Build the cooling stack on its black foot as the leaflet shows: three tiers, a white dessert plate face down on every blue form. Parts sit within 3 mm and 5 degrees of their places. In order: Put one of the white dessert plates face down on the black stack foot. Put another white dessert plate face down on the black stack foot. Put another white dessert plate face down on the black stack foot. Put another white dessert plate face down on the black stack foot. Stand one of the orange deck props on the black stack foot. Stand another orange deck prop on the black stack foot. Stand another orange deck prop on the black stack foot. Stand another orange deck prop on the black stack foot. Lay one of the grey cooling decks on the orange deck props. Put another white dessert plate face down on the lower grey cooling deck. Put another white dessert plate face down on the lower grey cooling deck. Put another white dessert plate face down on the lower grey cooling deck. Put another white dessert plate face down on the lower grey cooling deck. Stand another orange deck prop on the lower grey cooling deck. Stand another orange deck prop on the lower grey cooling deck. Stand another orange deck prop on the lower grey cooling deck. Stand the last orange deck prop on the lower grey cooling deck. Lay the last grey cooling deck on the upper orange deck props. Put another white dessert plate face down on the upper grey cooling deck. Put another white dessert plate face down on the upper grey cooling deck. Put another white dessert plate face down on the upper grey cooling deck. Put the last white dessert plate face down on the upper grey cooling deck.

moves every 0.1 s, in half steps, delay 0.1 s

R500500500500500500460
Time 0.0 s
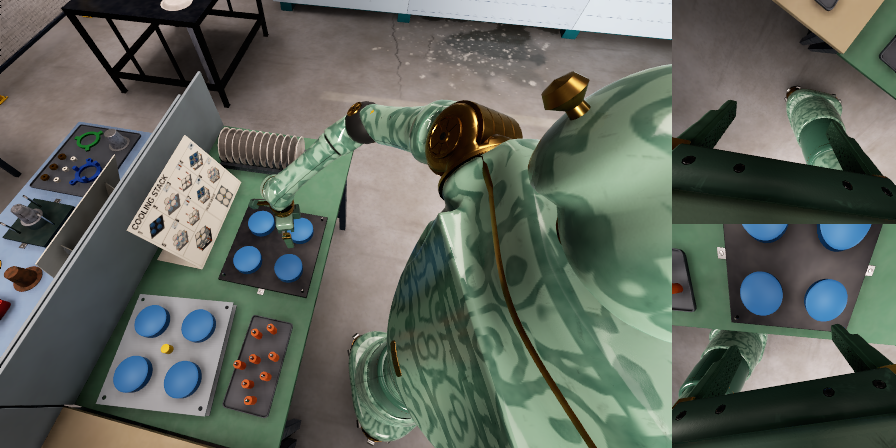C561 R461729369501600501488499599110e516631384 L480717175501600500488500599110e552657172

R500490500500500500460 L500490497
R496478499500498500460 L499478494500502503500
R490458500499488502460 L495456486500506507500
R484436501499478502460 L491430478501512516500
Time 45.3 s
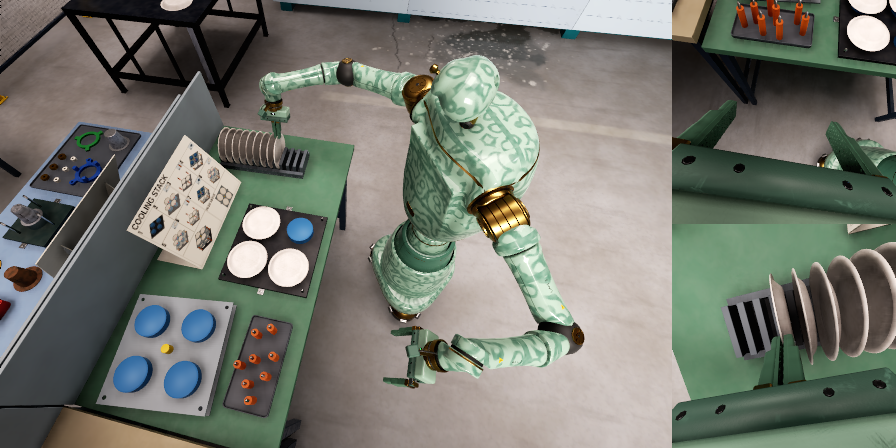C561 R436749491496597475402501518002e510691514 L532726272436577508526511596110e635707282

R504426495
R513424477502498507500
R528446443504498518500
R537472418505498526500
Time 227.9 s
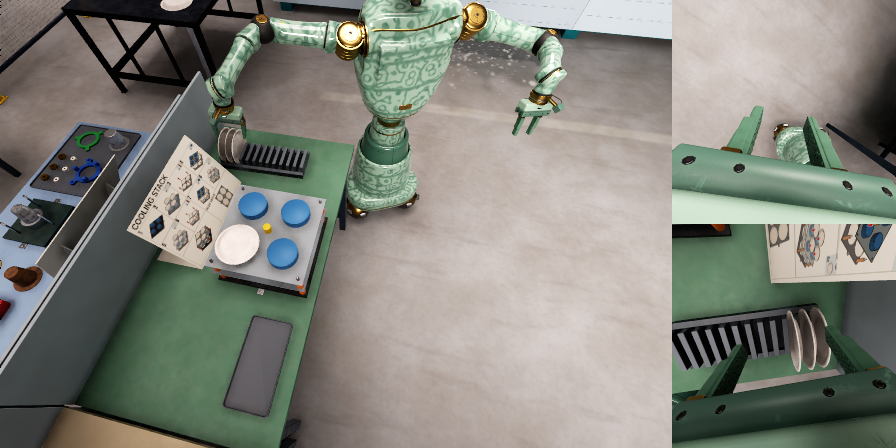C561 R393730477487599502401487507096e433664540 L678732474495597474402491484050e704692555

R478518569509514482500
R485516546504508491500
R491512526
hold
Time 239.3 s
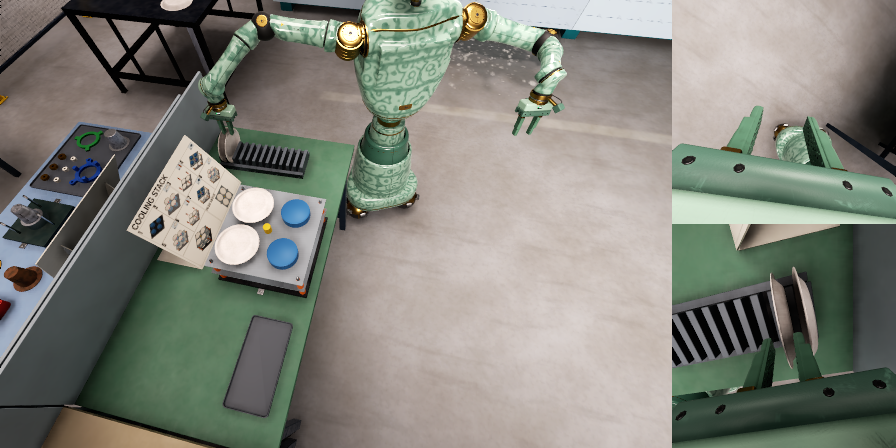C561 R381749499498600492402500518024e433665545 L678732474495597474402491484050e704692555

hold
R500500500500500500476
hold
hold
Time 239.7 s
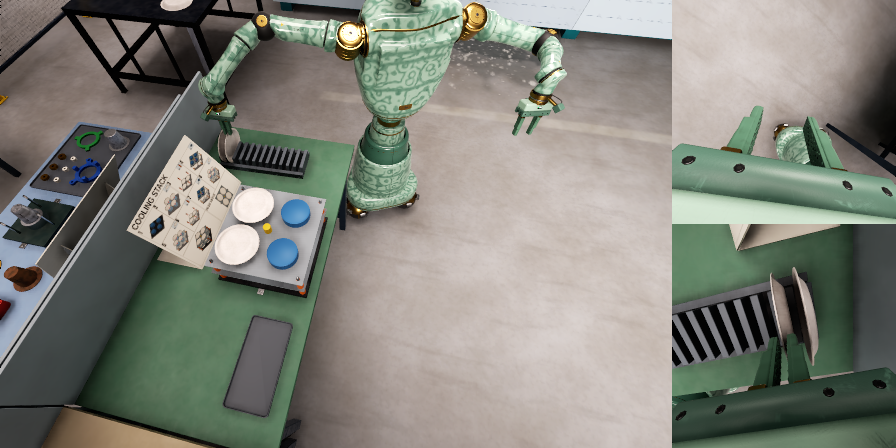C561 R381750498498600492402500518002e433665545 L678732474495597474402491484050e704692555

hold
R500496500
R500484500
R499466502
R500438503
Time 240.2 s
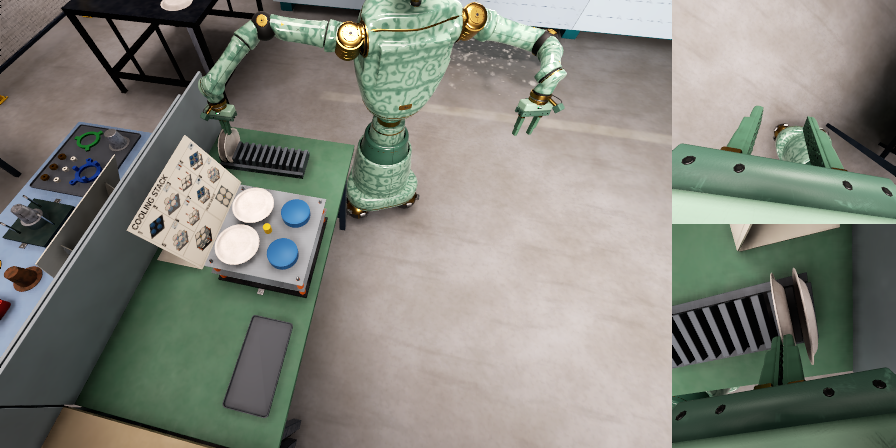C561 R381747498498600492402500518002e433663546 L678732474495597474402491484050e704692555

R504414498
R512406484498496506500
R521408466496490512500
R531420446495486516500
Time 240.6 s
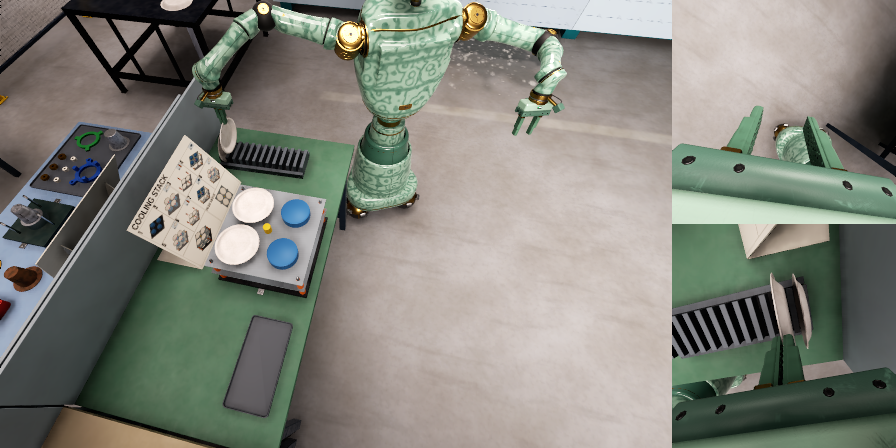C561 R383729496495599491401496516002e436654550 L678732474495597474402491484050e704692555

R542434431494484521500
R548446421492482524500
R551456416490482523500e506480492
R553464414491484521500e502488481
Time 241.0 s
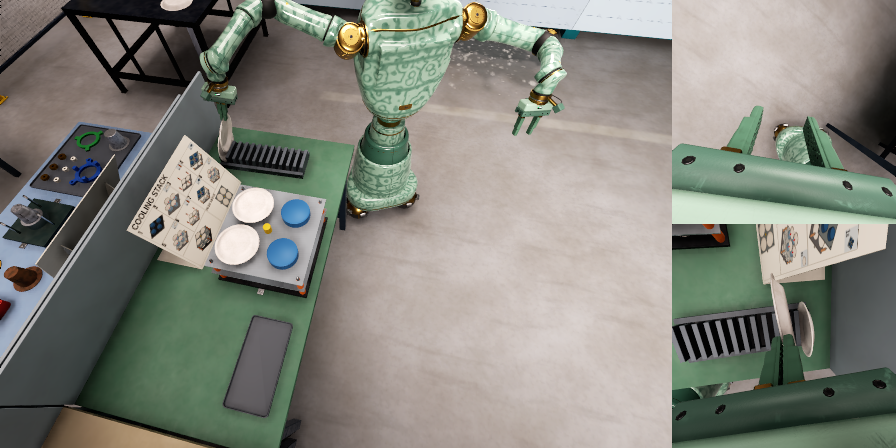C561 R391716482482597486402482505002e439648550 L678732474495597474402491484050e704692555

R554472413493484522500e502490471
R555478411492482524500e499492464
R556480410492482524500e499498459
R558484411492482524500e496506452
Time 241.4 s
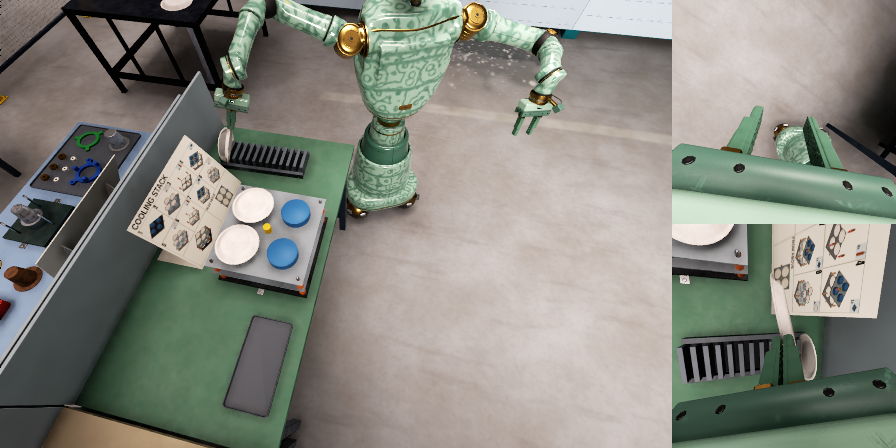C561 R403710463467592477406465494002e439645544 L678732474495597474402491484050e704692555

R558488411492482524500e494516445
R556490410490484523500
R556492410490484523500
R557496408492482524500
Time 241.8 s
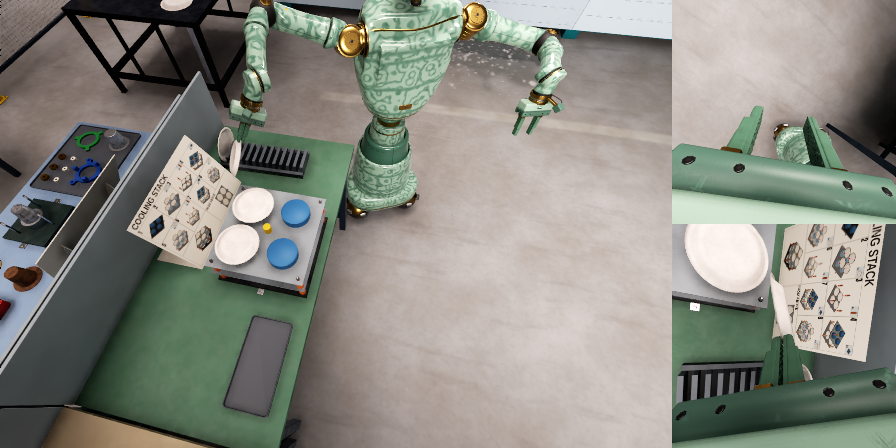C561 R415707442455583468416448485002e438648532 L678732474495597474402491484050e704692555

R556498410493482522500
R542500431494486518500
R527500455495490514500e498570463
R517500468496494509500e506526469
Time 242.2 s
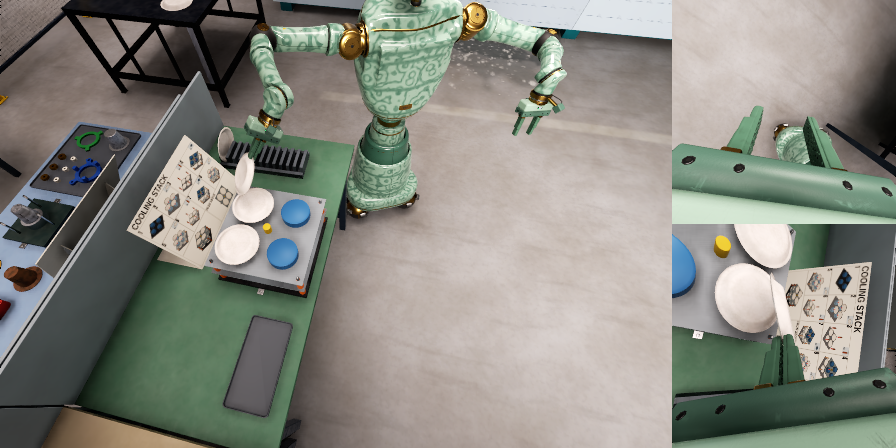C561 R427706424447574458427435478002e436663517 L678733474495597474402491484050e704692555

R519500469496496509500e515466474
R525500461497492510500e527434465
R536502442496488515500
R549506422493484520500
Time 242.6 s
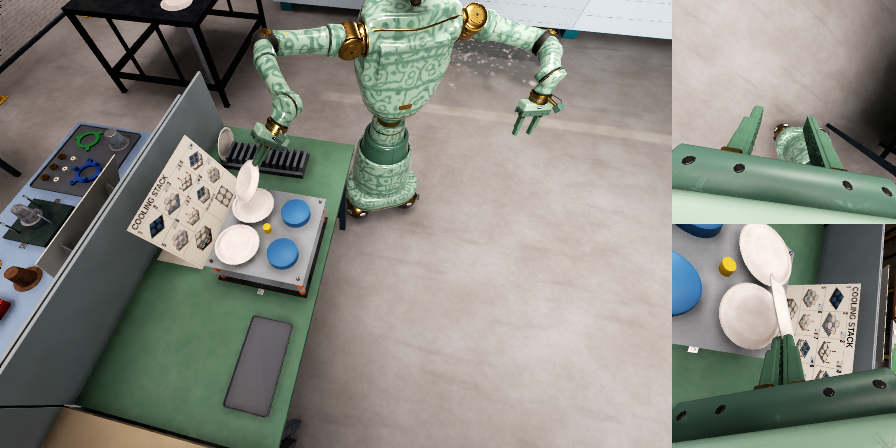C561 R431706416443568454434429476002e440659510 L678732474495597474402491484050e704692555

R559512412493482522500
R562514409493482522500
R561518410493482522500
R557522412492482524500
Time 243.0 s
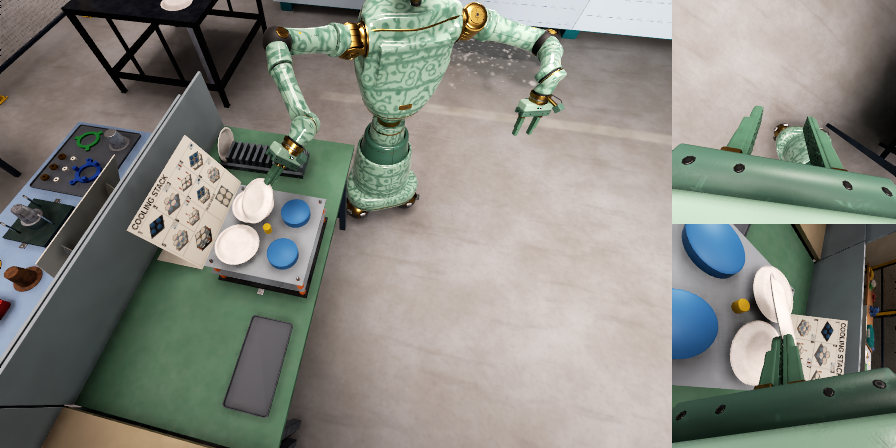C561 R445710394439554442452417473001e460649486 L678732474495597474402491484050e704692555

R555528414492480524500
R556534417493480522500
R549546429493484520500
R539554442492488517500
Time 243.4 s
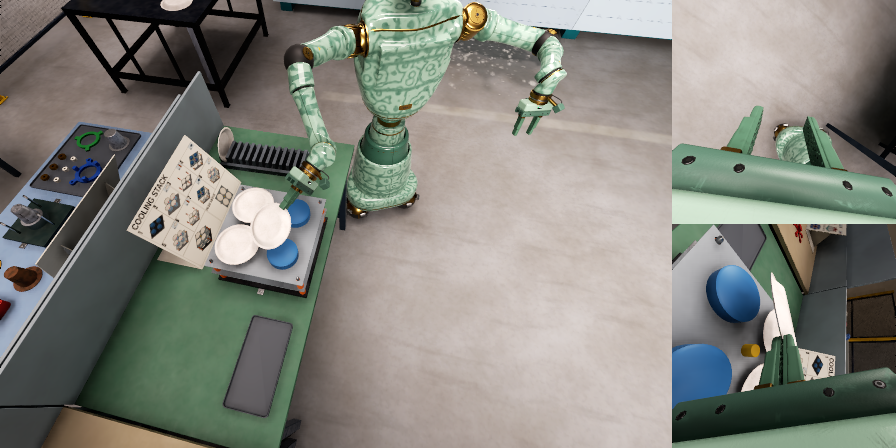C561 R456716378439542433469410471001e473654474 L678732474495597474402491484050e704692555

R523548463494492511500
R509532484e542518481
R501512498499498502500e527498491
hold
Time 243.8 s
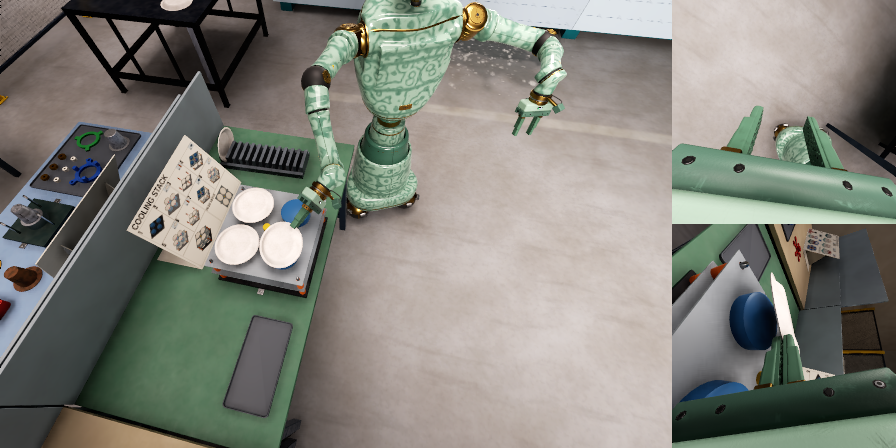C561 R462728369440535428478406473001e484664466 L678732474495597474402491484050e704692555

R499498502
hold
hold
hold
hold
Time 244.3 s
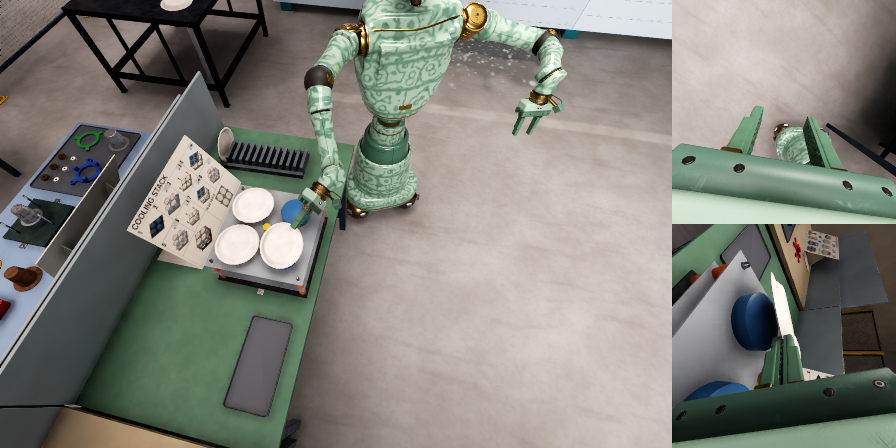C561 R463728369440535428478406473001e485664466 L678732474495597474402491484050e704692555

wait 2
L500502500
R499496502e497498500 L500508500e503506500
Re493500502 L499518502e503512500
Re489502502 L500526500e503520500
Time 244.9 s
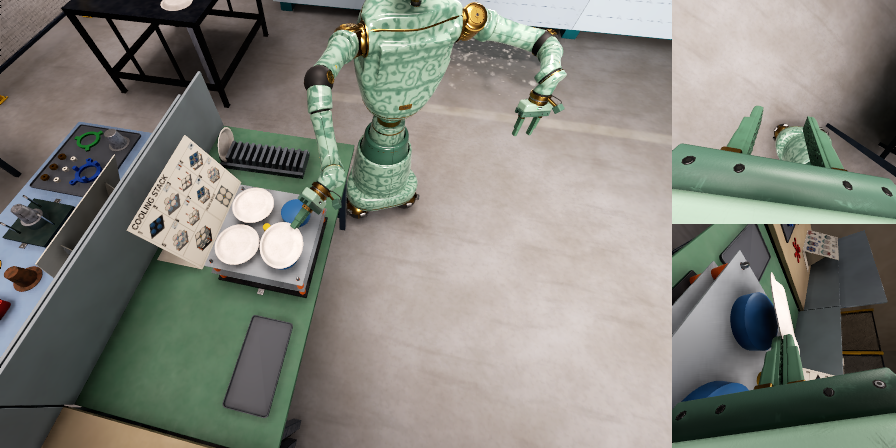C561 R462728369440535428478406473001e485664466 L678734474495597474402491484050e704694555

Re489502502 L500530500e504524498
Re488506503 L499534502e507530498
Re488506503 L499532502e506530499
R500498500e490506503 L502528501e504526498
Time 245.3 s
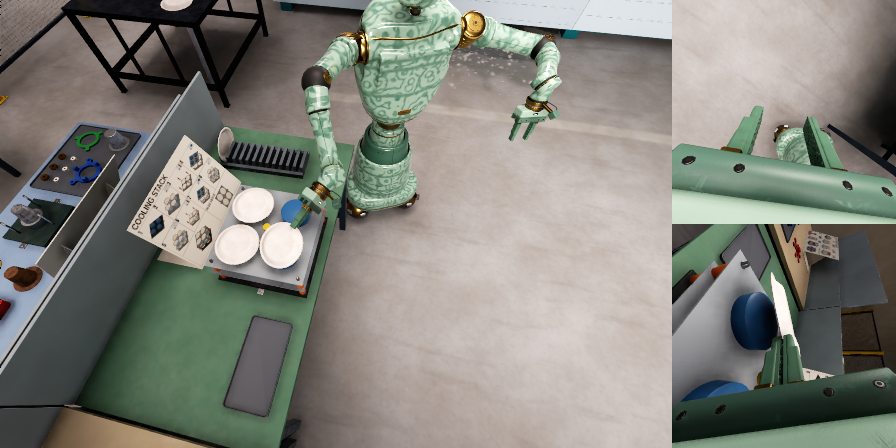C561 R463728369441535428478406473001e482665466 L678742474495597474402491484050e705700555

Re493506502 L500524503e503522500
R499500502500500500500e494506501 L500518503e503516500
Re498504499
R500500500
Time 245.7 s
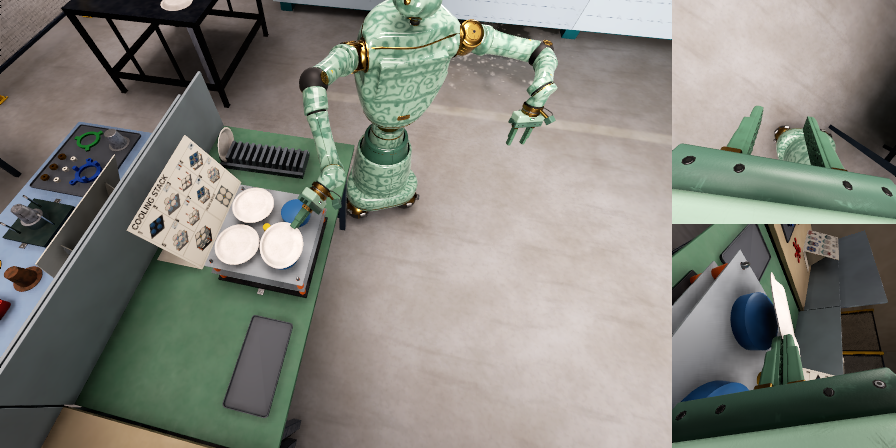C561 R462728369440535428478406472001e481666467 L679746474495597474402491484050e706703555

hold
hold
hold
R501510498
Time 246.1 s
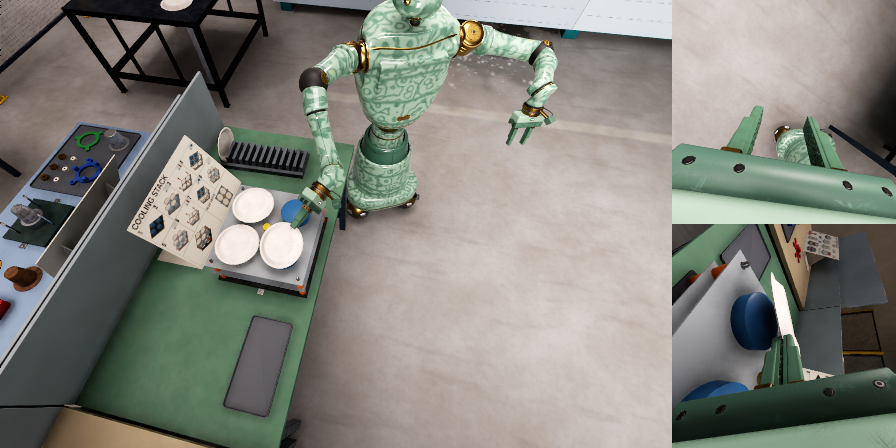C561 R462728369440535428478406473001e481666467 L679746474495596474402491484050e706703555

R500520497499500502500e496522495
R501524496e492528494
R500524497499500502500e494528495
R498518499e496522495 L499498502
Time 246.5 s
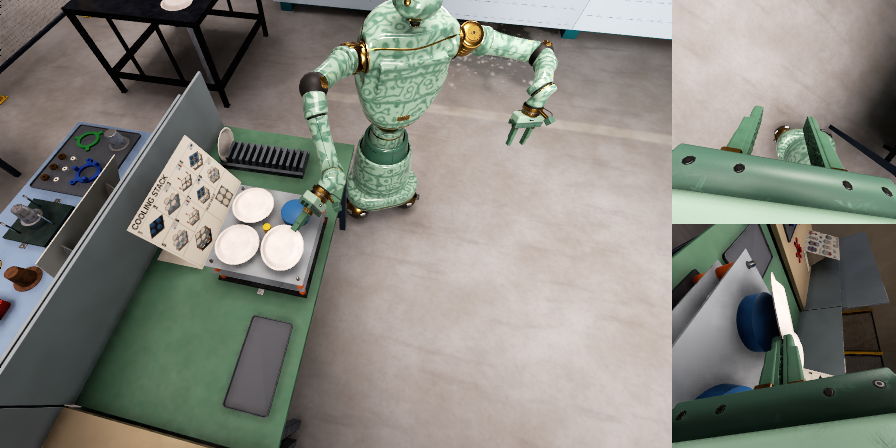C561 R463732368440534428479406473001e480672465 L678746474495597474402491484050e706703555

R499516502e493518500
R500510503e496510499
hold
hold
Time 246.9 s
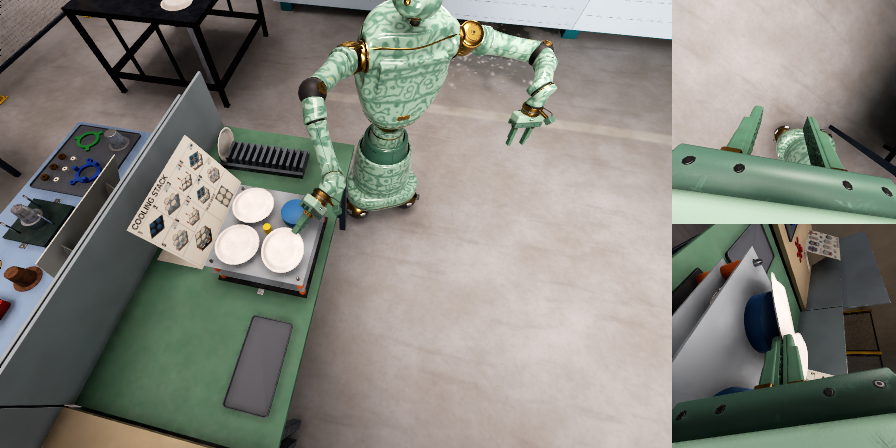C561 R462735368440533427480406474001e480674465 L678746474495597474402491484050e706703555

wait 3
R502500501
hold
hold
R502500501500498500540
R502500501500498500540
R500500503501500498540
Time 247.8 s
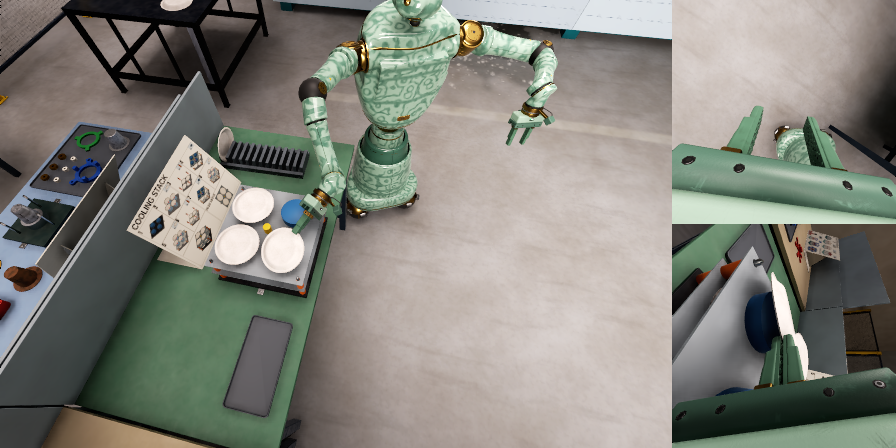C561 R463735368440533427480406474025e480674465 L678746474495597474402491484050e706703555

R499498502501500498540
R499498502500500500540
R499498502500500500516
hold
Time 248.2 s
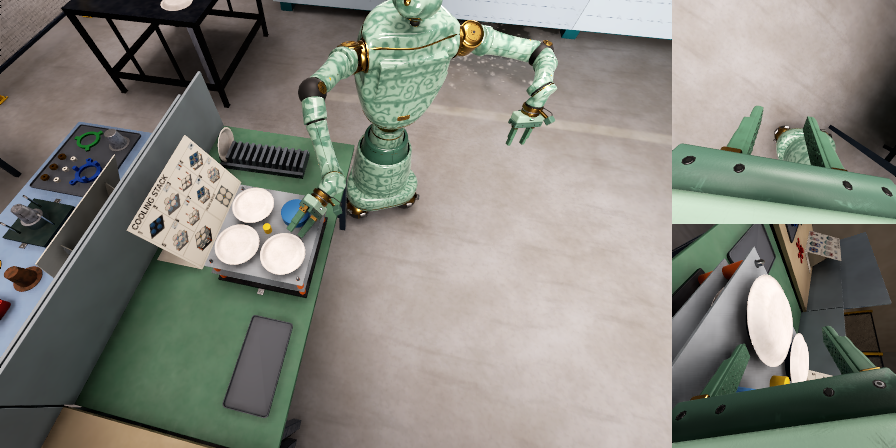C561 R463735368440534427480406473095e479674465 L678746474495597474402491484050e706703555

hold
R505496506
R512492517
R504478531501502498500
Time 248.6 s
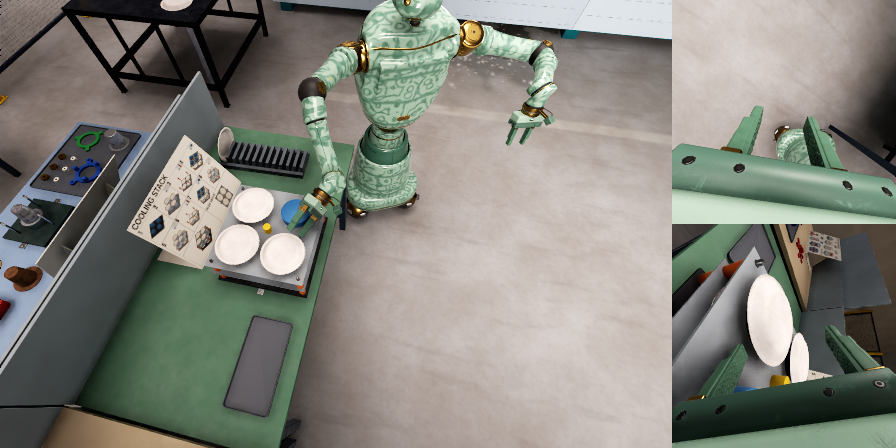C561 R463735369441534427479406473095e479673465 L678746474495597474402491484050e706703555

R484458548502506494500
R462450564501510488500
R446456574505514481500
R438468581507516478500
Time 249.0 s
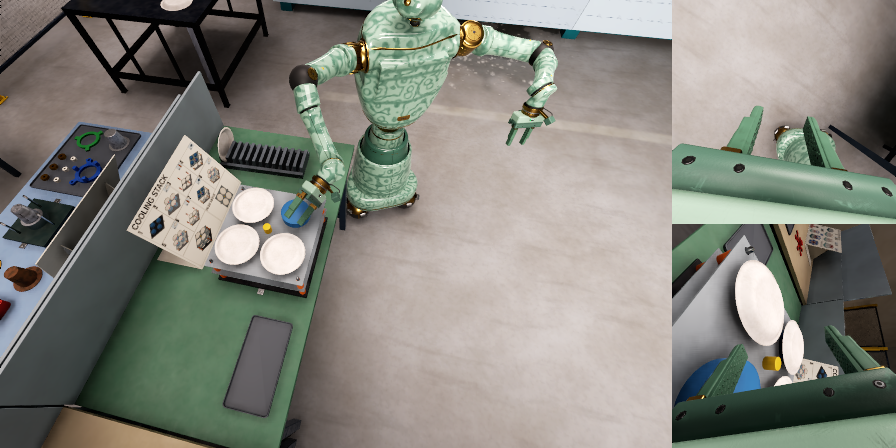C561 R459726381439539431472408473095e466663476 L678746474495596474402491484050e706703555

R436478584508518476500
R435484586508518476500
R436488587508518476500
R441492581507518478500
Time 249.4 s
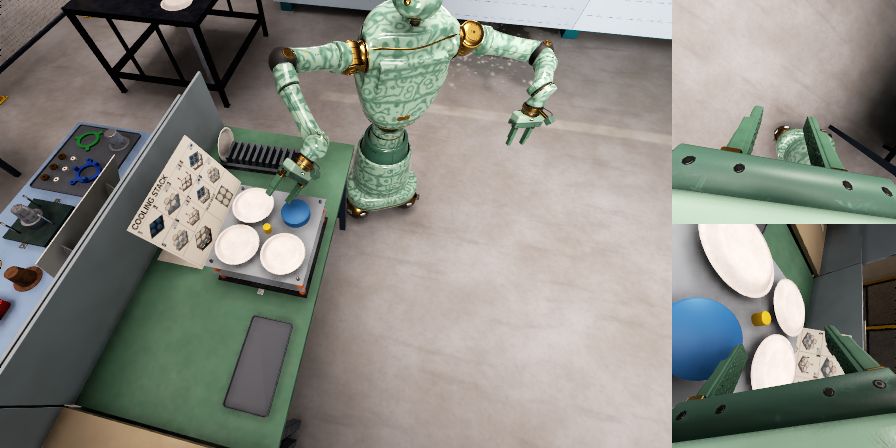C561 R447722397439552440455415473095e453662490 L678746474495596474402491484050e706703555

R450496565506516482500e445548569
R456496557505514484500e451572561
R461498551506512485500e462570554
R468500546505510486500e480522543
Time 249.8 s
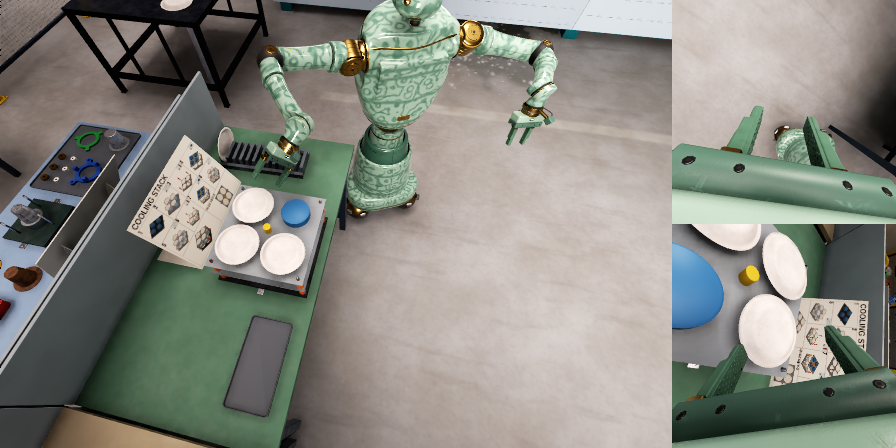C561 R435720413443564449438426475095e438678509 L678746474495597474402491484050e706703555

R471500545504510488500e494470538
R469498547506510489500e500450540
R463498552505510486500
R449500567506514482500
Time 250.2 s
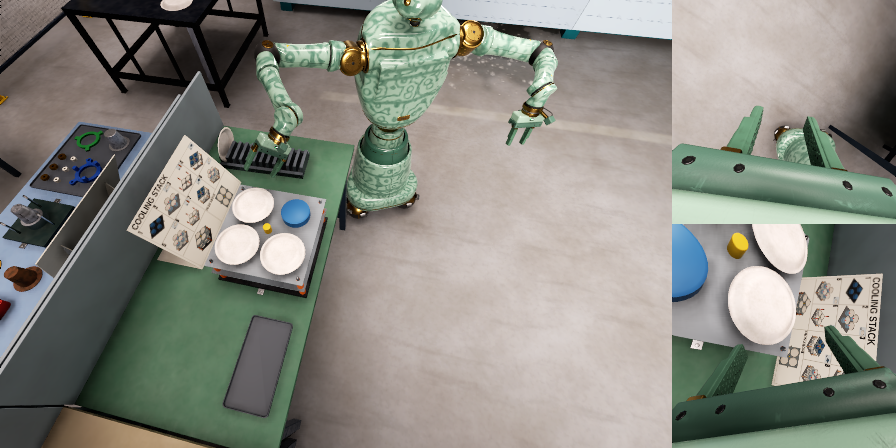C561 R428720423446571455430433477095e438668518 L678746474495597474402491484050e706703555

R440500582507518478500
R438500588508518476500
R441502588509518474500
R440506585509518474500
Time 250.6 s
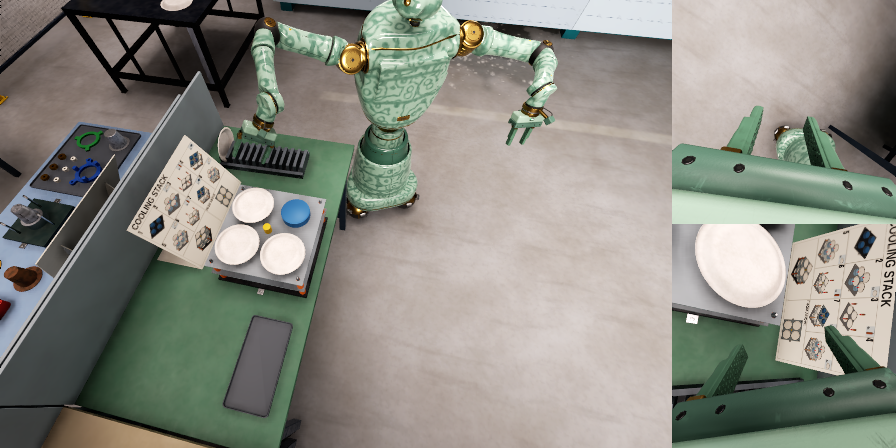C561 R417720439453580464418445483095e440660529 L678746474495596474402491484050e706703555

R440506585508518476500
R439506587508516476500e501502546
R442508586508516476500e498510539
R442510586508518476500
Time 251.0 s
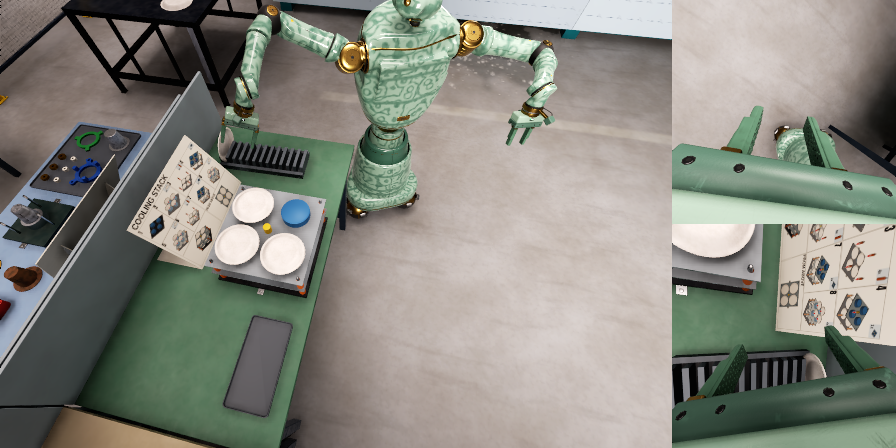C561 R402722460467591475407464493095e441658543 L678746474495596474402491484050e706703555

R440512585508518476500
R442512584508518476500
R443516585508518476500
R443518585508516476500
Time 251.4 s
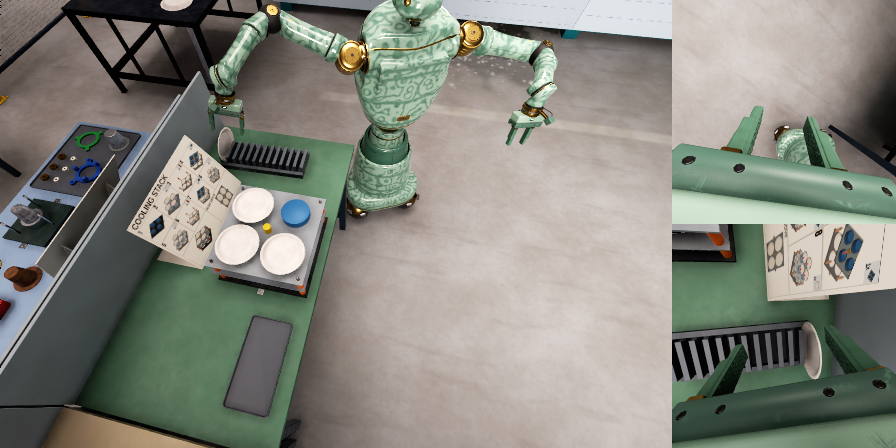C561 R389725479482597484402483505095e440661547 L678746474495596474402491484050e706703555

R443522582510516477500
R446528574507514480500
R454530563505510486500e482550491
R469528541505506494500e488542496
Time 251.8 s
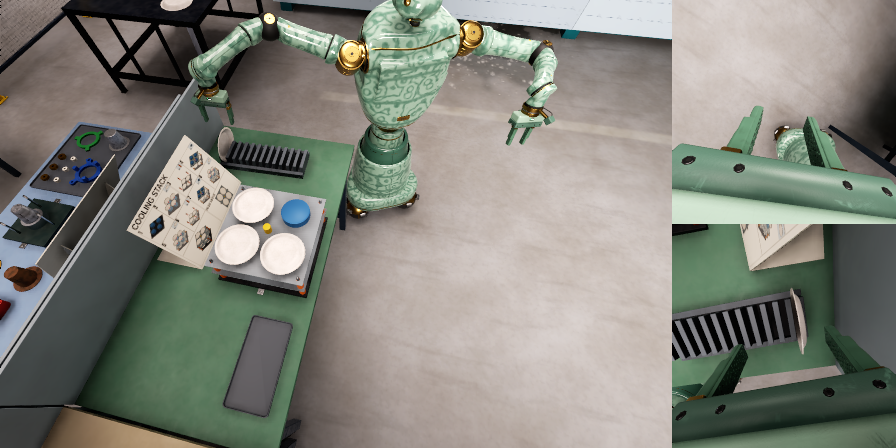C561 R378730495496599490401497515095e437667545 L678746474495596474402491484050e706703555

R484524521
R495512506
hold
hold
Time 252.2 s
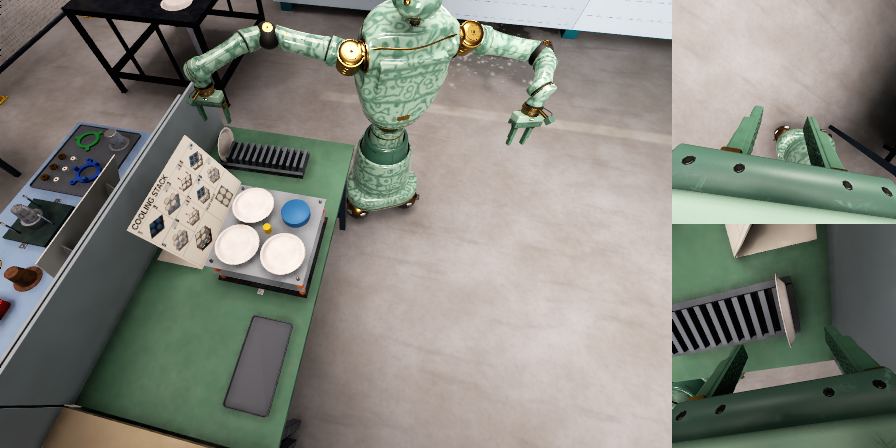C561 R374734501499600492401500517095e436673544 L678746474495597474402491484050e706703555

hold
hold
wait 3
R498508499500500500460
R498518499498500499460
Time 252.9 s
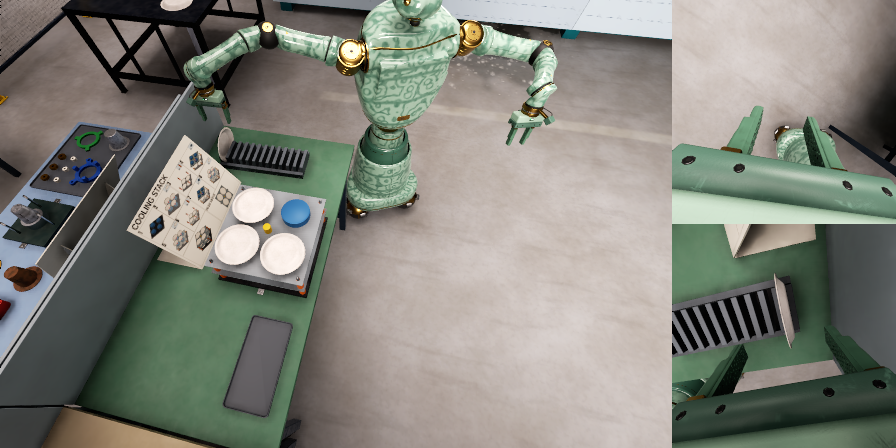C561 R374734501499600492402500517095e436673544 L678746474495597474402491484050e706703555

R500530497498500499460
R500540497500500500468
R500540497
R500532497
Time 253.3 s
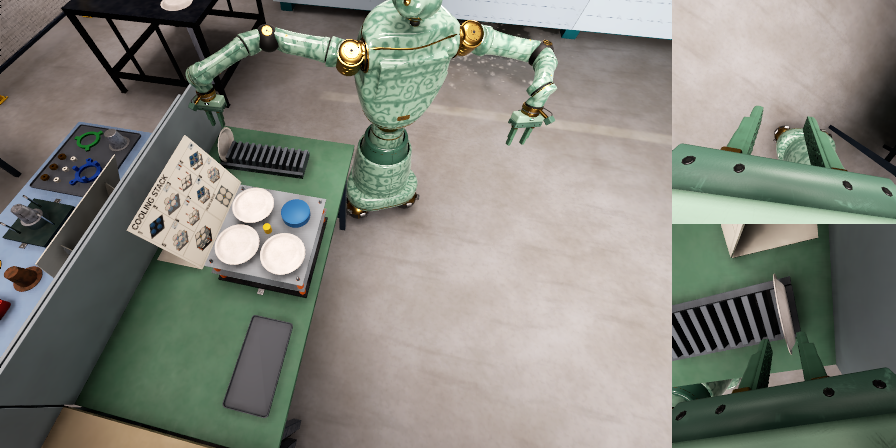C561 R374742500499600491402501517024e435677543 L678746474495596474402491484050e706703555

R500526497
R500522497
R500518500
R500516500
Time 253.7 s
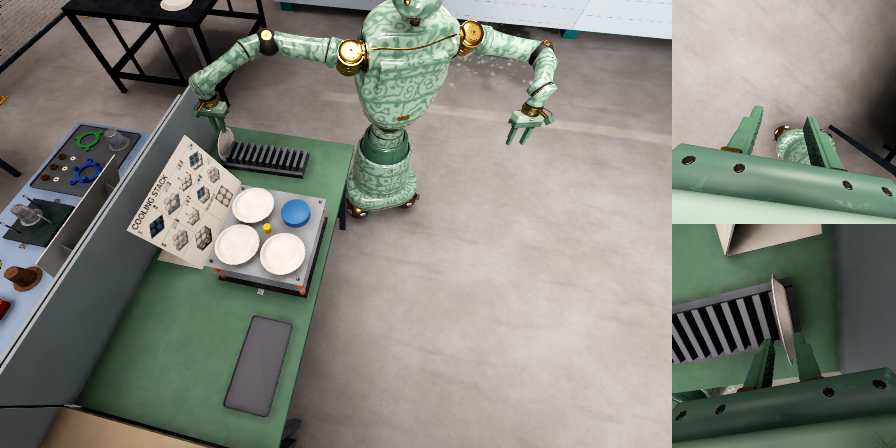C561 R374747500499600491402501517024e434678542 L678746474495596474402491484050e706703555

R500508500
hold
hold
R500498500500502500476
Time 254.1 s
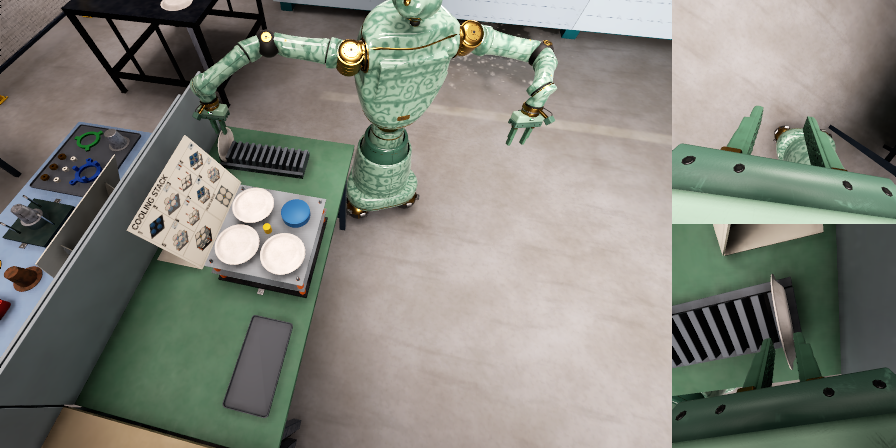C561 R374749500499600491402500517024e434679542 L678746474495597474402491484050e706703555

hold
R500500500
hold
R499498502
R499484502
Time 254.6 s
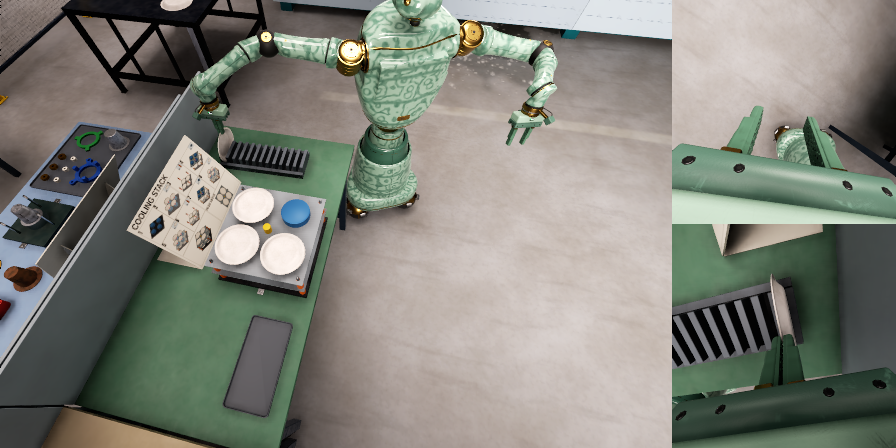C561 R374749500499600491402501518001e434679542 L678746474495597474402491484050e706703555

R500466500
R502440501
R504420498499498502500
R518416483494490508500
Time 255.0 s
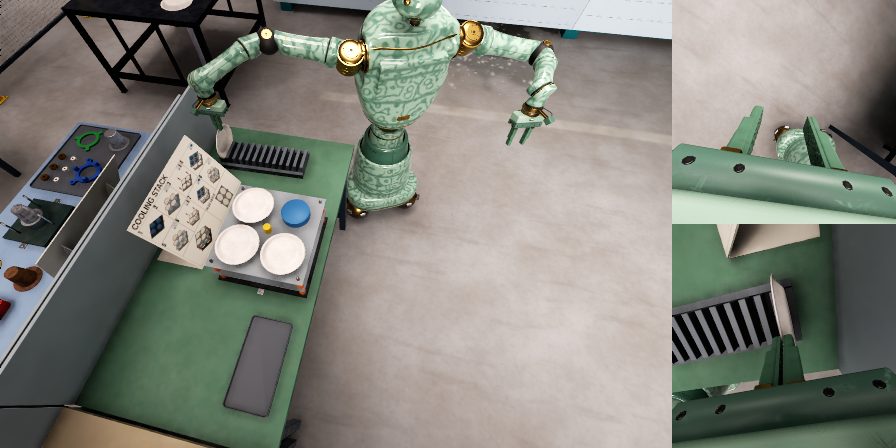C561 R374742500499600491402500518001e435676543 L678746474495597474402491484050e706703555

R534422465491484516500
R545436454487480520500
R552452449486478522500
R554466446485478524500
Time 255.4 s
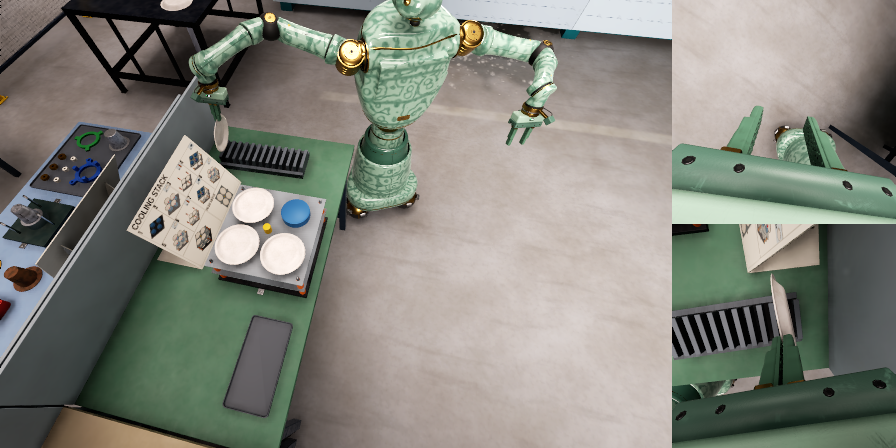C561 R381724491487598483401488506001e439665553 L678746474495597474402491484050e706703555

R556472442485476524500
R559474442486476522500
R560478440486478522500
R560482440485476524500
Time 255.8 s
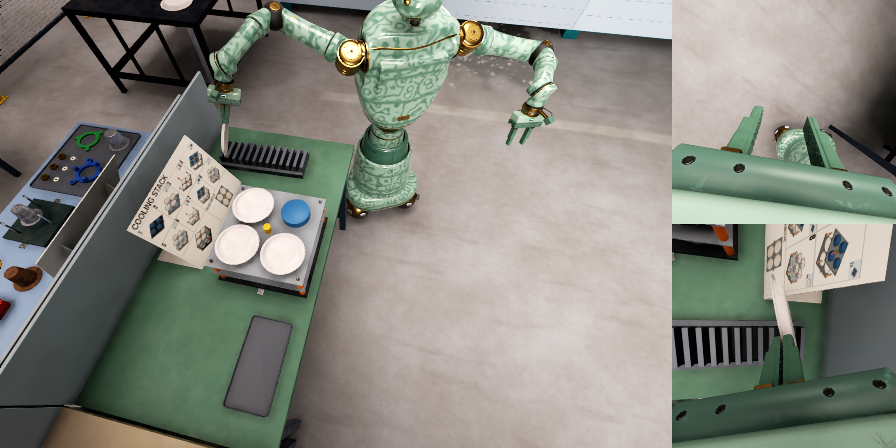C561 R392719480475593472404472492001e442663558 L678746474495597474402491484050e706703555

R560484440485476524500
R559486442485476524500e500510507
R560488440485476524500e496514499
R562490439485478524500e493512492
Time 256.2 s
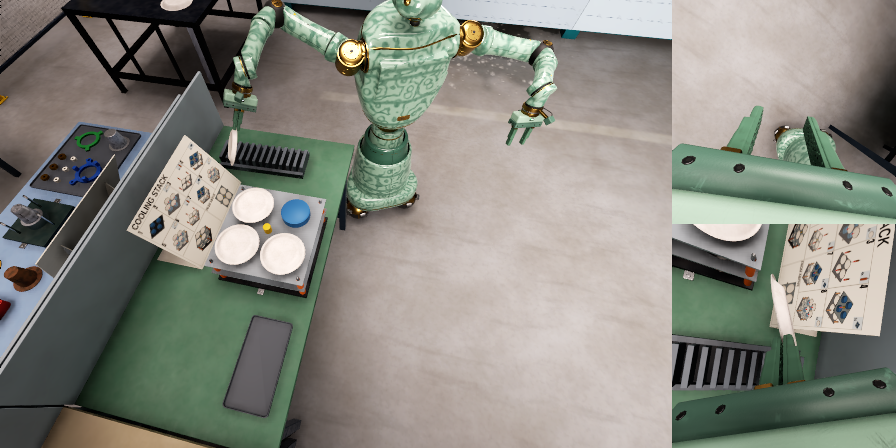C561 R407715465464582455415451479001e442664560 L678746474495597474402491484050e706703555

R563492440486478522500e490514487
R563494440486476522500
R562496442485476524500
R563498440485476524500
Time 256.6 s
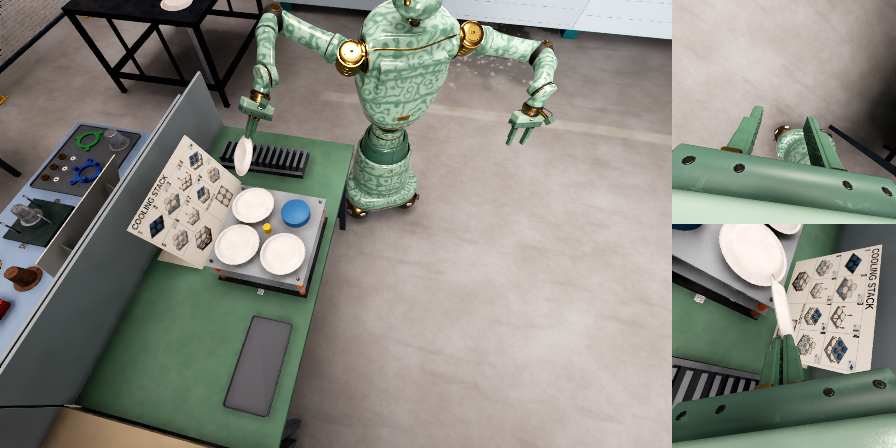C561 R419713453461571442428437472001e441666557 L678746474495597474402491484050e706703555

R563500440485476524500e481532463
R565502441485476524500e480538457
R564504443485478524500
R564506443485478524500
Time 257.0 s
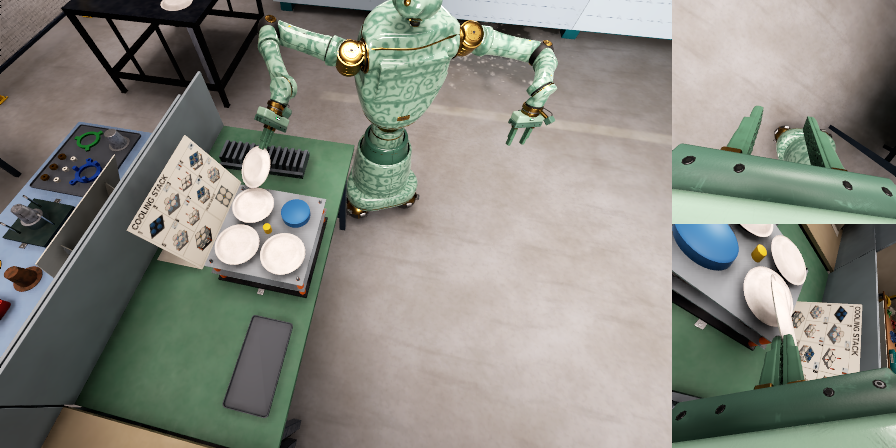C561 R434714440461556427447422468001e437672549 L678746474495597474402491484050e706703555

R564508443485476524500
R564512443485476524500
R562518444485478526500
R561526446485478526500
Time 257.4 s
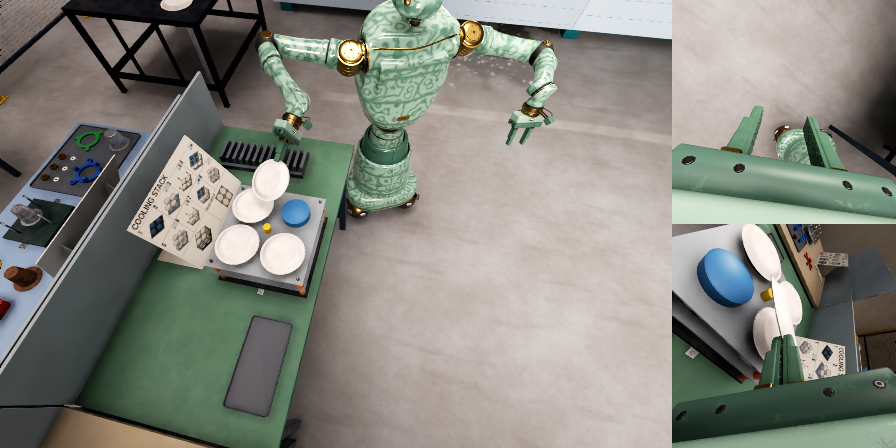C561 R448716426466541415467410470001e434679536 L678746474495597474402491484050e706703555

R560532448485476524500
R554544456487478520500
R544554465488482519500
R527548478492488511500
